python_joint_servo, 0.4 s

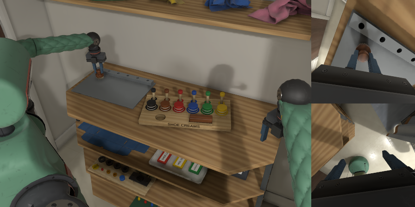R joints 71 48 -52 107 -97 115 -128, 752 -288 1080, 0 0 -100, 0 -100 0, 110. L joints 72 88 -84 81 91 -78 40, 614 880 858, 0 0 -100, 73 -69 1, 29. Torso joints 637. Camera 101 -636 1773, 41 68 -61, 84 -54 -5
right.servo_j([1.234, 0.844, -0.911, 1.859, -1.688, 2.011, -2.229])
right.gripper.move(0.110)
left.servo_j([1.261, 1.537, -1.464, 1.418, 1.595, -1.358, 0.693])
left.gripper.move(0.029)
torso.move(0.637)

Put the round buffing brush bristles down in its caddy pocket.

left.servo_j([1.276, 1.548, -1.433, 1.492, 1.579, -1.403, 0.757])
left.gripper.move(0.023)
